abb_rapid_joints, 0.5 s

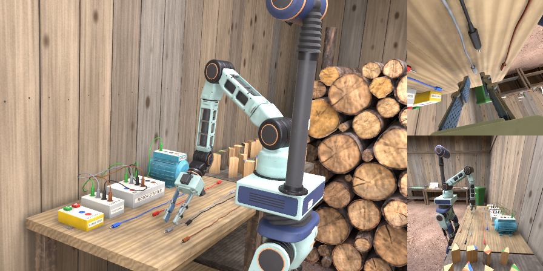R joints 18 54 4 126 73 44 2, 367 123 48, -1 74 -68, -100 -1 0, 31. Torso joints 426. Base. Camera -438 1335 646, 49 -85 -19, -86 -51 6
MoveAbsJ [17.9,53.7,4.1,125.7,72.5,44.4,1.8], vmax, fine, tool0;
g_MoveTo 31.0;
Set_torso [426.4];
Set_base [0.0,0.0,0.0];

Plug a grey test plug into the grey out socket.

MoveAbsJ [18.0,55.0,4.3,125.2,73.2,43.7,0.8], vmax, fine, tool0;
Set_base [0.1,0.1,0.0];
